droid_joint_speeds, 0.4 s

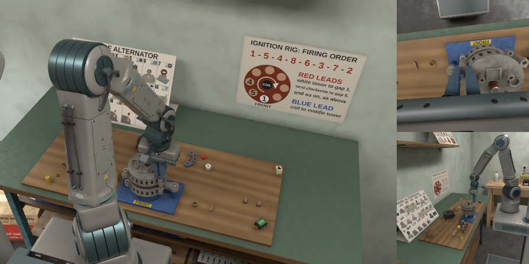R joints -38 12 -45 138 15 34 161, 375 -24 162, 0 0 -100, 2 100 0, 9. Torso joints 589. Base. Camera -416 -314 1087, 73 17 -67, 26 -96 4

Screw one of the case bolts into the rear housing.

[-0.01, 0.00, -0.01, 0.00, -0.01, 0.00, 0.05, 0.83, 0.000, 0.000, 0.000, 0.000]
